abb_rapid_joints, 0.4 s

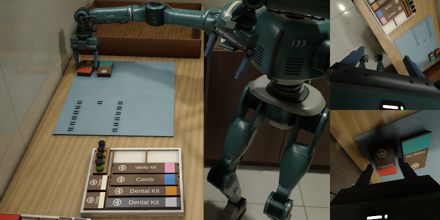R joints 69 81 -67 31 -83 87 99, 327 -754 40, 17 10 -98, -51 86 0, 72. L joints 143 10 -107 84 -46 76 -122, 419 -47 349, 24 -21 -95, -18 -97 17, 110. Torso joints 374. Base. Camera 1298 415 956, -62 -48 -62, -61 80 0
T_ROB_R: MoveAbsJ [69.1,80.7,-66.6,31.0,-83.0,87.0,98.8], vmax, fine, tool0;
T_ROB_R: g_MoveTo 72.0;
T_ROB_L: MoveAbsJ [143.3,10.4,-106.7,83.5,-46.0,76.2,-122.1], vmax, fine, tool0;
T_ROB_L: g_MoveTo 110.0;
Set_torso [374.4];
Set_base [0.0,0.0,0.0];

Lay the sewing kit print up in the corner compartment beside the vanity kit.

T_ROB_R: MoveAbsJ [68.5,80.6,-66.6,31.0,-82.4,86.6,98.7], vmax, fine, tool0;
